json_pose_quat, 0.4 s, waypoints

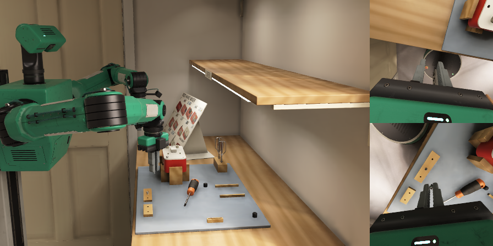R 491 -114 117, 0 0 -100, 63 77 0, 8. L 401 277 178, 0 0 -100, 11 -99 0, 26. Base. Camera 594 -1499 577, 0 98 -21, 100 -1 -1
{"right": {"position": [0.491, -0.114, 0.117], "rotation": [0.003, -0.337, -0.942, -0.001], "gripper": 0.008}, "left": {"position": [0.401, 0.277, 0.178], "rotation": [0.000, -0.999, -0.053, 0.001], "gripper": 0.026}, "base": [0.000, 0.000, 0.000]}

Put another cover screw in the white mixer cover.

{"right": {"position": [0.569, -0.009, 0.156], "rotation": [0.003, -0.334, -0.942, -0.005], "gripper": 0.000}, "left": {"position": [0.401, 0.278, 0.178], "rotation": [0.000, -0.999, -0.053, 0.002]}}
